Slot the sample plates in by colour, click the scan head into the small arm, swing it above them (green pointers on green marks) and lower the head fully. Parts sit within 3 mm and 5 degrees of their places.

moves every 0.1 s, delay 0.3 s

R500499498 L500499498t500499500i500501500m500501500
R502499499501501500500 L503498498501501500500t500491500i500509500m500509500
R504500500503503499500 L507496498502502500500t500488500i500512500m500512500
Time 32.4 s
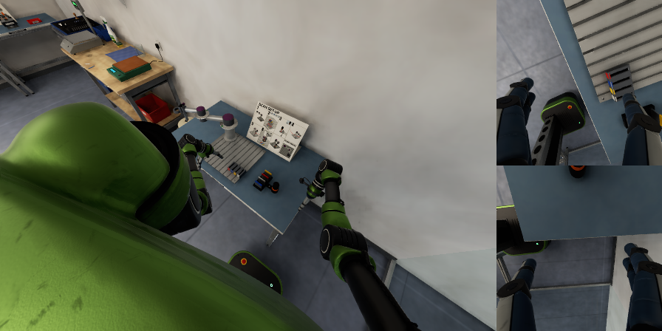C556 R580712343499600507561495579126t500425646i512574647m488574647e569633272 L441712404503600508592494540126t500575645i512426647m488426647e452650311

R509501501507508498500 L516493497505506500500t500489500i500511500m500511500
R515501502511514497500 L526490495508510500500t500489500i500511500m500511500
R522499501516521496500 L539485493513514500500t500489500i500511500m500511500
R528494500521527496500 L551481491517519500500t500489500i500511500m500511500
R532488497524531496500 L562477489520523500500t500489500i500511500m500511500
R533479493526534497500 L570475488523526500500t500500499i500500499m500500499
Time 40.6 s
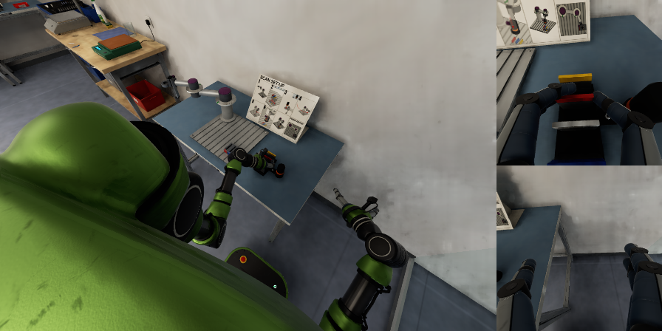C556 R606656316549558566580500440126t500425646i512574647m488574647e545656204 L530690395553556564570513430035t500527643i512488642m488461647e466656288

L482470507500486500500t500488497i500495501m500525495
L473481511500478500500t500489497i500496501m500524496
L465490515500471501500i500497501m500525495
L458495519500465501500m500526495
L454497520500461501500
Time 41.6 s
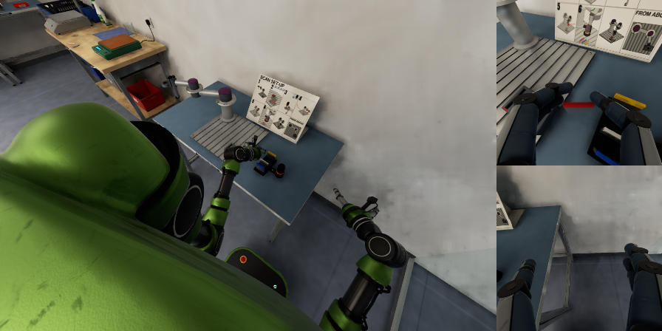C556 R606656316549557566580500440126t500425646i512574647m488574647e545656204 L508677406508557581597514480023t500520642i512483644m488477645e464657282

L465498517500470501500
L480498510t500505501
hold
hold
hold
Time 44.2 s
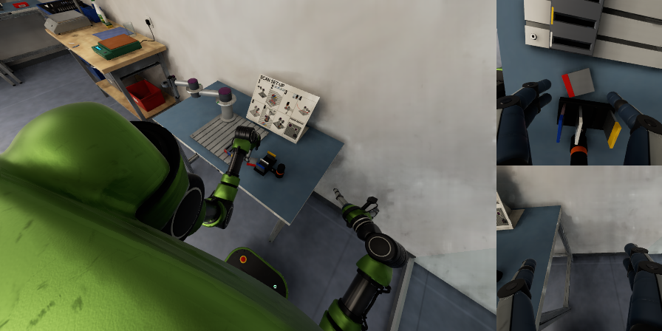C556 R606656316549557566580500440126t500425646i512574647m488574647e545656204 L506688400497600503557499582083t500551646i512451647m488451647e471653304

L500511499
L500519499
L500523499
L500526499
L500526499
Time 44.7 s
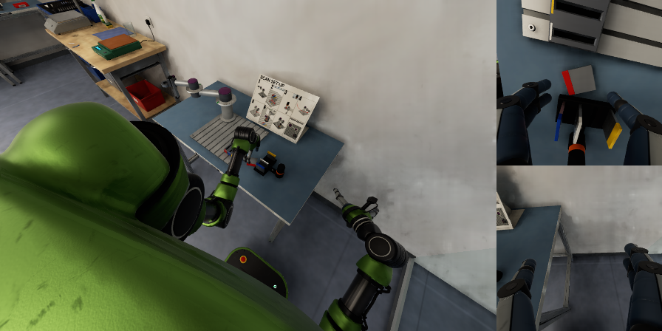C556 R606656316549557566580500440126t500425646i512574647m488574647e545656204 L506690399500600500555500583083t500551646i512451647m488451647e471653304

L500524499
L499520499t500497500i500504500m500504500
L499513499t500489500i500512500m500512500
Lt500489500
L500502499t500499500i500501500m500501500
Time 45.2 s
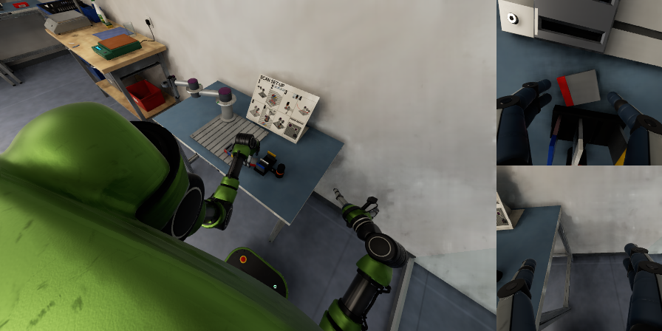C556 R606656316549558566580500440126t500425646i512574647m488574647e545656204 L506701399500600500555500583083t500551646i512451647m488451647e471653303

Lt500498500i500502500m500502500
L500502499t500497500i500503500m500502500
L499502498t500494500i500505500m500505500
L497502495500502500500t500494499
L493502490500504500500i500506499
L487502483500507500500t500495499i500507499m500504499
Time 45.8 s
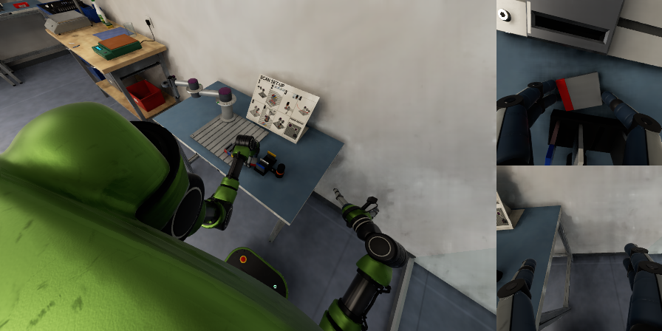C556 R606656316549557566580500440126t500425646i512574647m488574647e545656204 L506703400500600500555500583067t500542646i512458647m488459647e471653303

L482502476500510500500t500494500i500507500m500503500
L479501471500511500500m500501500
L477501469500512500500t500495500i500504500m500499501
L477502469500512500500t500497500i500502500m500500501
L477502469499513500500t500498500m500499500
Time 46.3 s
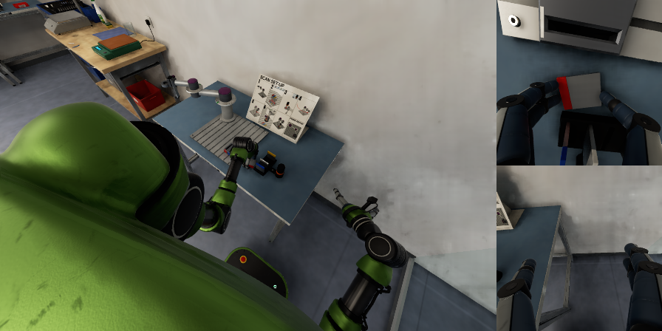C556 R606656316549558566580500440126t500425646i512574647m488574647e545656204 L503703396500600500560500580058t500539645i512462646m488466646e469654299

L477502469499513500500i500501500
L477502469499512500500t500499500m500497500
L477502469499512500500m500498500
L476502470500511500500
L476502470500511500500
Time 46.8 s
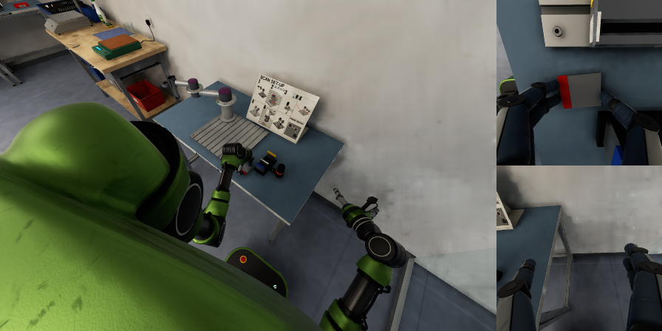C556 R606656316549557566580500440126t500425646i512574647m488574647e545656204 L495703385500600501573500568058t500539645i512463646m488466646e465656288

L476502471499510500500m500500501
L480502474499509500500m500499500
L484502480499507500500
L490501487
Lt500498500i500501500
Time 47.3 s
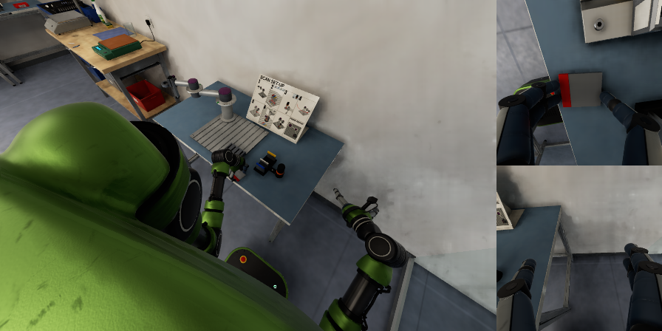C556 R606656316549557566580500440126t500425646i512574647m488574647e545656204 L486703373500600501582499557058t500539645i512464646m488465646e463657278

L497501496t500497500m500501500
Li500502500
hold
Li500501500
L499501497t500498500
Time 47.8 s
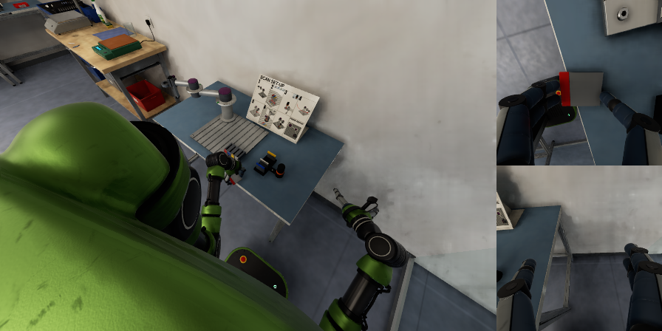C556 R606656316549558566580500440126t500425646i512574647m488574647e545656204 L482703369501600500586499552058t500539645i512464646m488464646e463657274

L497501496t500499500m500499500
L496501495
L495501494i500499500
L496501494t500499500i500499500
Li500501500m500501500
Lt500501500i500499500m500499500
Lt500503500i500497500m500497500
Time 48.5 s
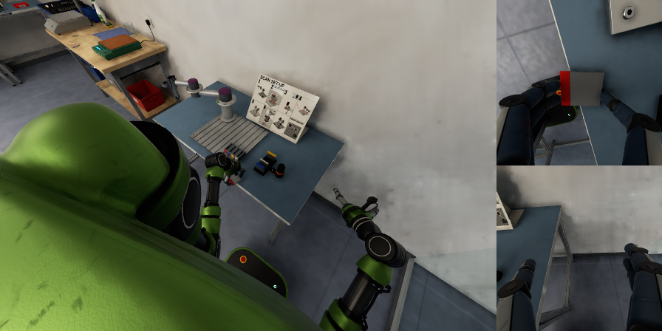C556 R606656316549557566580500440126t500425646i512574647m488574647e545656204 L481703368501600500586499552059t500540645i512464646m488464646e463657273

Li500496500
Li500497500
Lt500502500
Lt500502500m500499500
L500499499t500504500i500499500m500498500
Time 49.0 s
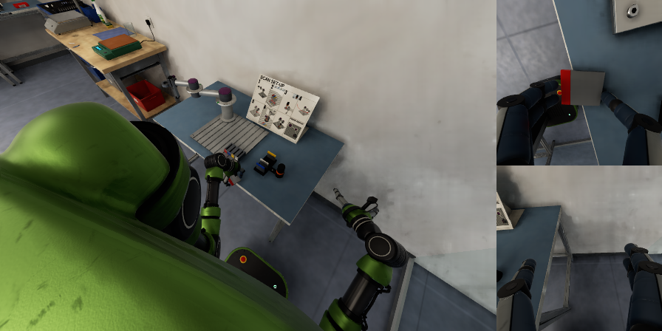C556 R606656316549557566580500440126t500425646i512574647m488574647e546656204 L481703367501600500586499552063t500542645i512461646m488462646e463657272

L500496499500500501500
L500490499i500499500
L499483499t500500501i500498500m500498500
L499480499t500498500
L499481499
L500487499t500498500
hold
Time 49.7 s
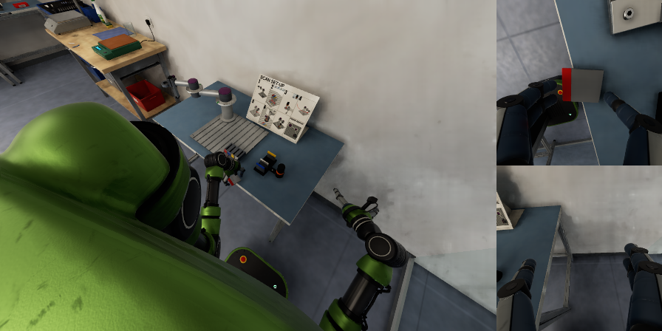C556 R606656316549558566580500440126t500425646i512574647m488574647e545656204 L481700367500600500586500552069t500545645i512459646m488460646e463657272

hold
hold
hold
L499501502500499500500t500502500i500498500m500497500
L499505505500498500500
L499511505500497500500
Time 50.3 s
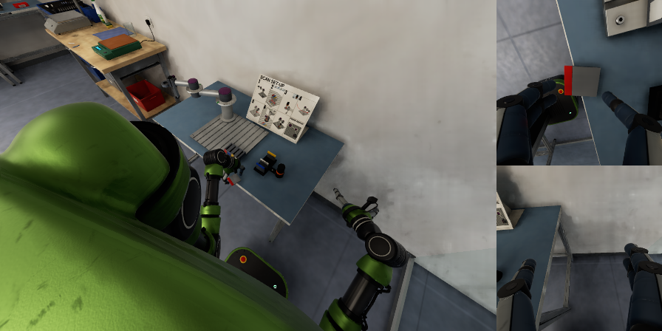C556 R606656316549558566580500440126t500425646i512574647m488574647e545656204 L481696367500600500586500552067t500543645i512458646m488459646e463657273

L499517503
L499519501
L499518499
hold
L500506499
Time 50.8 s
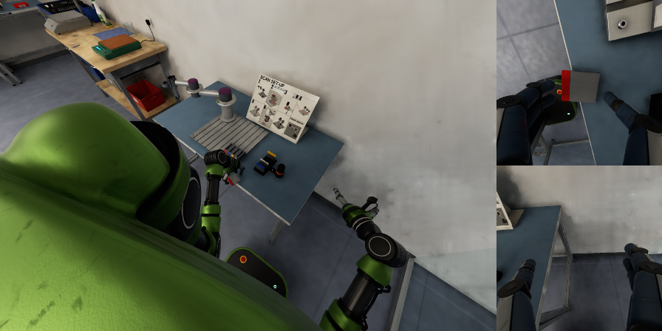C556 R606656316549558566580500440126t500425646i512574647m488574647e545656204 L480700368500600500584500554071t500545645i512457646m488456646e463657274

hold
Lt500496500i500504500m500505500
Lt500495500i500505500
L499502499t500495500i500505500m500505500
Lt500497500i500501500m500501500
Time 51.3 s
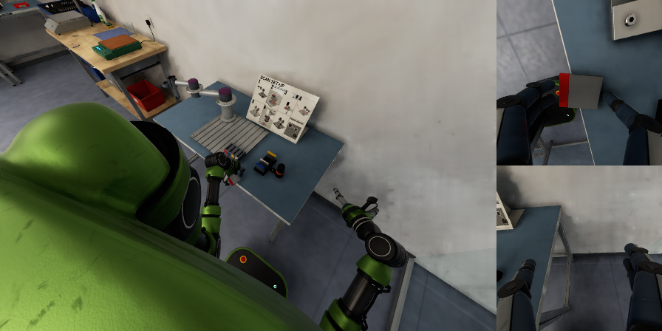C556 R606656316549557566580500440126t500425646i512574647m488574647e546656205 L481703369500600501584499554071t500544645i512457646m488456646e463657273

Lt500493500i500503500m500503500
Li500504500m500504500
Lt500493500
Lt500493500i500504500m500504500
Lt500498500i500499500m500500501
L499502499499498501500i500499500
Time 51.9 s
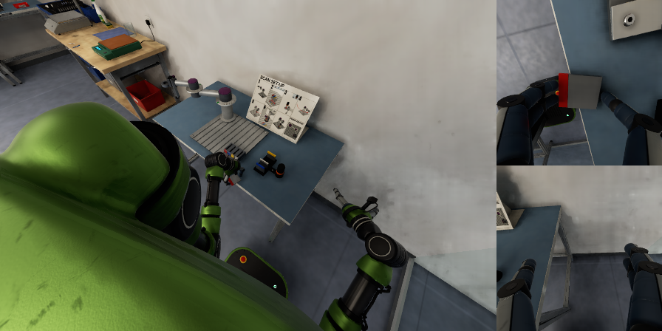C556 R606656316549557566580500440126t500425646i512574647m488574647e545656204 L481703369501600501584499554061t500540645i512462646m488462646e463657273

L499502499499495501500t500498501m500499500
L499502499499490501500
L499502499499485501500
L499502500499482501500
L499503500499481501500
L499503500500483501500m500501500
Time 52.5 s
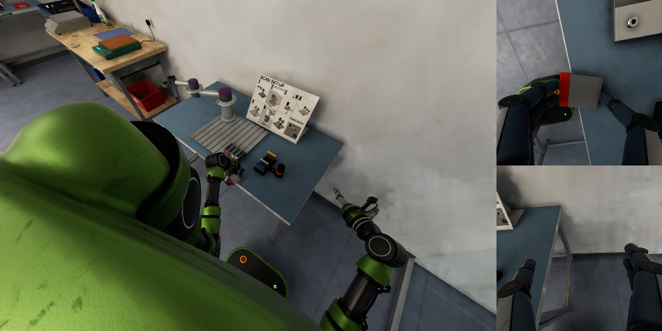C556 R606656316549557566580500440126t500425646i512574647m488574647e545656205 L481703369501600500581499559059t500539645i512463646m488463647e463657273

L498503499500487501500
Lm500502500
hold
hold
Lm500502500
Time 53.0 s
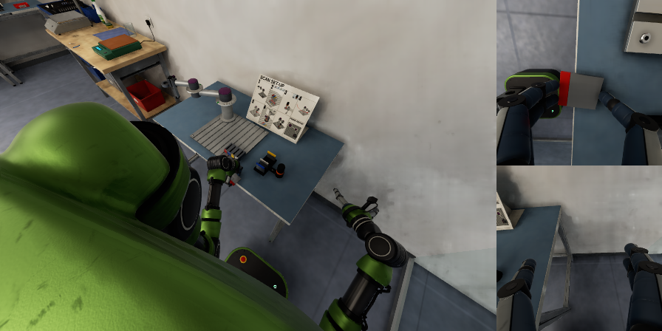C556 R606656316549557566580500440126t500425646i512574647m488574647e545656205 L481703369501600501566499575059t500538646i512463646m488462647e463656270

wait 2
Lm500503500
L498503498t500503500i500496500m500498500
hold
Lt500504500m500497500
Lt500504500
L499502500t500505500i500499500m500497500
L499499500i500499500m500498500
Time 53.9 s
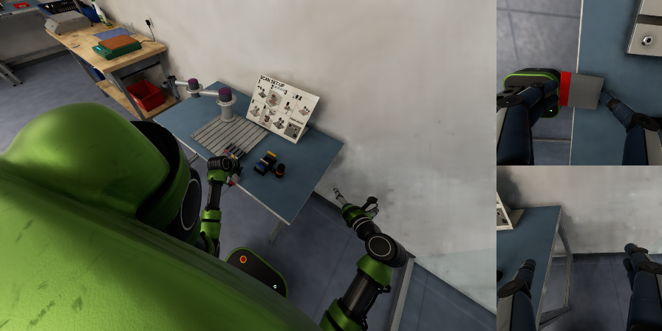C556 R606656316549557566580500440126t500425646i512574647m488574647e545656205 L480703369501600501565499576062t500539645i512460646m488461647e462656269

L499495500t500505500
L499487500
L500481500499500501500t500501500
L500480499t500498500
L500484499
L499490498
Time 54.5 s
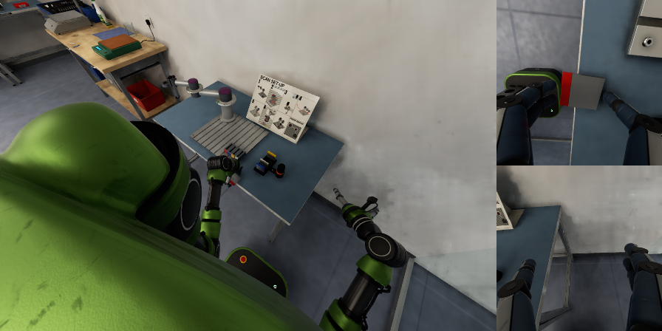C556 R606656316549558566580500440126t500425646i512574647m488574647e546656204 L480702368500600500564500576070t500545645i512459646m488458647e463656269

hold
hold
L500499499
hold
hold
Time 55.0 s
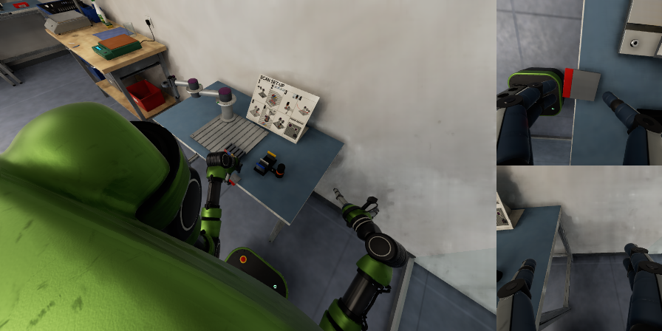C556 R606656316549557566580500440126t500425646i512574647m488574647e545656204 L480696368500600500565500576068t500543645i512459646m488458647e463656270

hold
L499500499502502500500t500499500i500501500m500501500
L499500499504505500500
L499500497507510501500
L499499496510516501500
L498500495515523502500
L497500494518528502500
L497500494521532503500
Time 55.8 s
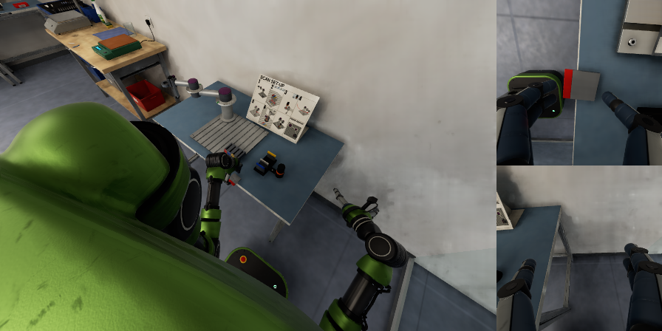C556 R606656316549557566580500440126t500425646i512574647m488574647e545656204 L480696368499600503568498573067t500543645i512459646m488459647e463656269

L497501494522533503500
L497501494522534503500
L496501494522534503500
L496501494522535503500
L496501494522535503500
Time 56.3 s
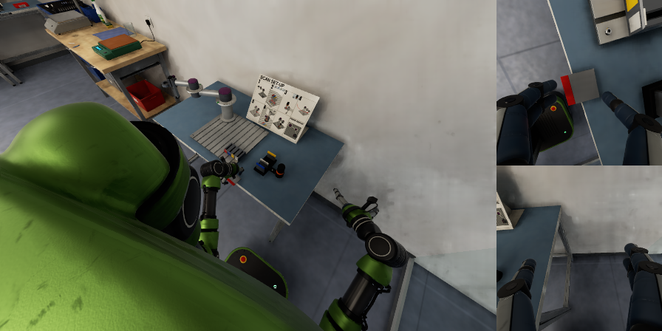C556 R606656316549557566580500440126t500425646i512574647m488574647e546656204 L479696367501596527590487541067t500543645i512459646m488459647e464655259

L496501495522535502500
L496501495522535502500
L496501495522535503500
L495501495523535503500
L495501496522534503500
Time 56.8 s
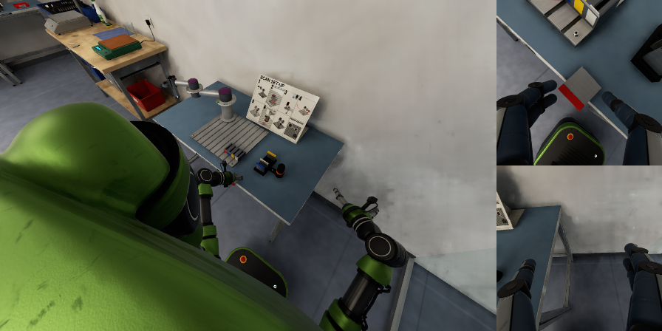C556 R606656316549557566580500440126t500425646i512574647m488574647e546656204 L478697365519583552598487485067t500543645i512459646m488459647e469654255

L495501496521533503500
L496501496519530503500
L497501497516526502500
L497500497512519501500
L498500498508513501500
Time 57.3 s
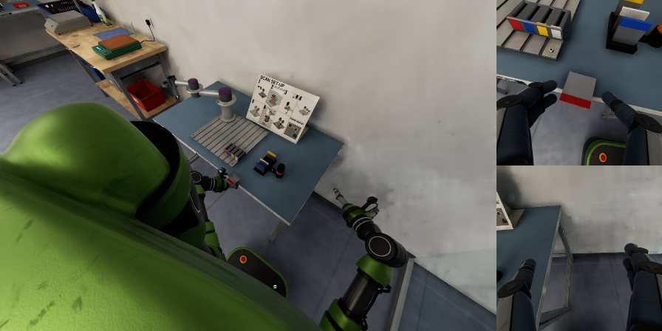C556 R606656316549557566580500440126t500425646i512574647m488574647e546656204 L477697364541568561583500444067t500543645i512459646m488459647e471655260

hold
hold
hold
hold
L500503500
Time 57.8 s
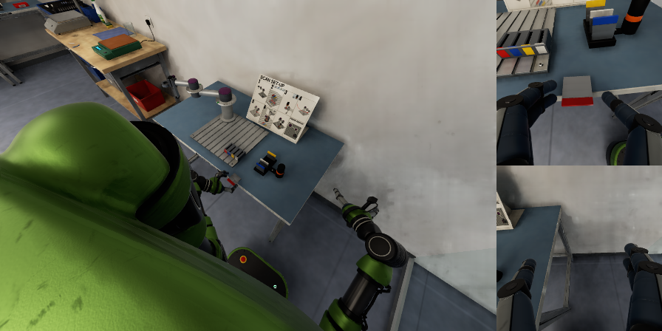C556 R606656316549557566580500440126t500425646i512574647m488574647e546656204 L476697363556559558565513425067t500543645i512459646m488459647e470656265

L501507501
L501512502
L502516503
L501516502
L501513501t500496500i500504500m500504500
L500508500t500488500i500512500m500512500
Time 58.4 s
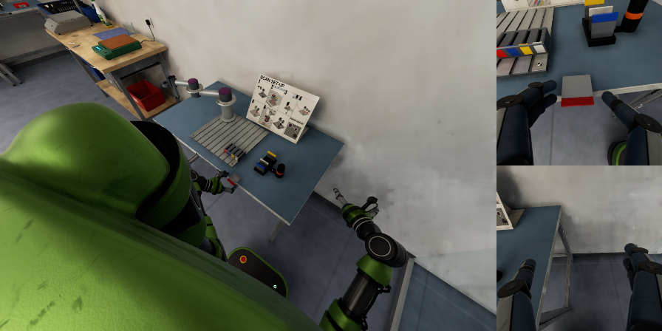C556 R606656316549557566580500440126t500425646i512574647m488574647e546656204 L477699363556559558564513425067t500543645i512459646m488459647e469656266

Lt500488500i500512500m500512500
Lt500499500i500499500m500500499
Lt500496499i500501499m500503499
Lt500485496i500508498m500512497
Lt500475492i500518495m500520495
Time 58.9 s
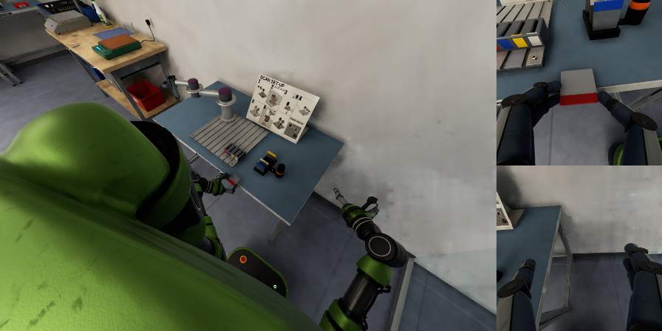C556 R606656316549558566580500440126t500425646i512574647m488574647e546656204 L477704364556559558564513425051t500535645i512468647m488466647e469656267

Lt500478493i500515496m500521495
L500498499t500477493i500514497m500529494
L500493499m500532492
L500485500m500534491
L501472500t500483495i500501500m500532492
